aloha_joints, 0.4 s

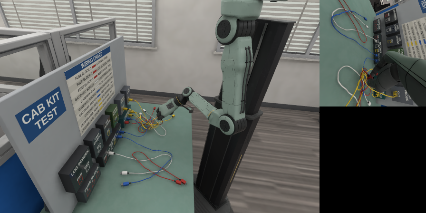R joints 95 -23 117 45 -74 -119, 194 -323 127, 6 -58 -82, 99 11 0, 0, tips 20 43 148, 21 71 151, 9 54 76, -13 52 67. Torso joints 832. Base. Camera 738 468 816, -47 -70 -53, -84 54 4
[1.661, -0.393, 2.045, 0.786, -1.289, -2.070, 0.00, 0.020, 0.043, 0.148, 0.021, 0.071, 0.151, 0.009, 0.054, 0.076, -0.013, 0.052, 0.067, 0.832, 0.000, 0.000, 0.000]

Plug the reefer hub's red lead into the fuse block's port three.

[1.493, -0.334, 2.003, 0.819, -1.402, -2.150, 0.00, 0.026, 0.079, 0.131, 0.029, 0.031, 0.130, 0.009, 0.054, 0.076, -0.013, 0.052, 0.067, 0.832, 0.000, 0.000, 0.000]
